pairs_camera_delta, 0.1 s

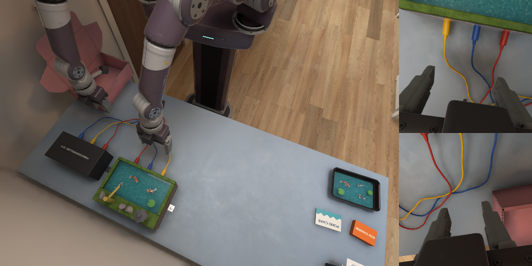R -384 -105 816, 1 40 91, -92 -35 16, 48. L -157 43 749, -7 54 84, -91 -38 16, 89. Base. Camera 827, 0 -42 -91

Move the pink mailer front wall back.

R: position x=-7 y=-61 z=+19 rotation rx=+6.2 ry=+2.1 rz=-1.0 | L: position x=+49 y=-5 z=-12 rotation rx=-0.5 ry=+0.0 rz=+0.0 grip=+5 | base forward=+0 left=+0 turn_left=+0.0
